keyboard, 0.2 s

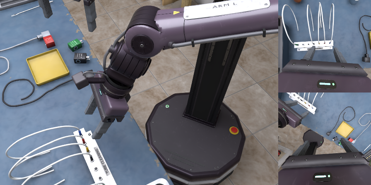R -161 417 544, 0 100 0, -91 0 42, 110. L -110 591 371, -45 88 -16, -33 0 94, 63. Camera 708, 0 79 62, 100 0 0

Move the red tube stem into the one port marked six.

L> d13 r25 w5 z40
